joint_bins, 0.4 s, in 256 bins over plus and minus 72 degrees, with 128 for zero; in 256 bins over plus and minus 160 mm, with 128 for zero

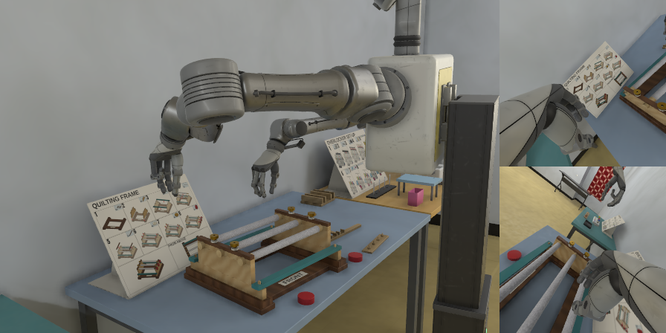R joints 42 60 -56 120 75 -51 -14, 545 -168 274, 0 0 -100, 27 96 0, 34, tips 15 26 134, 26 76 135, 6 76 135, -11 43 71. L joints 63 84 -77 127 56 -44 49, 593 298 398, -1 0 -100, -91 41 1, 33, tips 15 -26 134, 26 -75 135, 7 -76 135, -10 -43 72. Torso joints 931. Base. Camera -211 1291 739, 48 -85 -22, -87 -49 -3

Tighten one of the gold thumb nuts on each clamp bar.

128 139 133 117 169 115 69 83 128 128 128 128 128 128 128 128 128 128 128 128 124 101 125 122 102 107 160 82 128 128 128 128 128 128 128 128 128 128 128 128 128 128 128 128
